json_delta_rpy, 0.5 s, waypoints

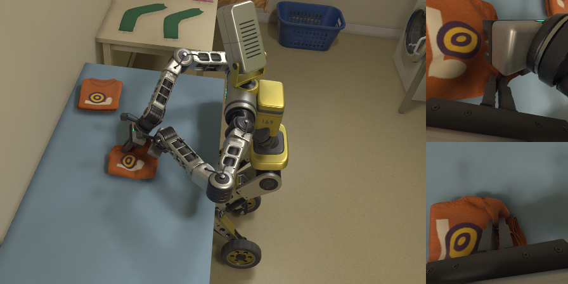R 493 197 22, 52 14 -84, 22 -97 -2, 8. L 381 211 56, 34 -46 -82, -28 -88 38, 7. Base. Camera 179 1479 1368, -2 -72 -70, -99 -7 10

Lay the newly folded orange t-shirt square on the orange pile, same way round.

{"right": {"position": {"x": 0.9, "y": 5.3, "z": 29.7}, "rotation": {"roll": 0.4, "pitch": -0.1, "yaw": 0.5}, "grip": 0.07}, "left": {"position": {"x": 0.4, "y": 2.8, "z": 17.3}, "rotation": {"roll": 1.4, "pitch": -0.7, "yaw": 0.7}}}
